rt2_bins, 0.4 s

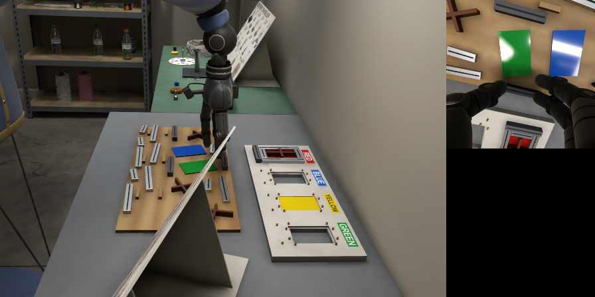R 734 38 64, 0 0 -100, -36 93 0, 41, tips 0 -33 177, 15 31 178, -15 31 178. Base. Camera 855 -1009 561, -9 90 -43, 99 12 4

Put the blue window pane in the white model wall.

0 78 165 121 129 129 138 187 128 128 128 128 128 128 128 128 128 128 128 128
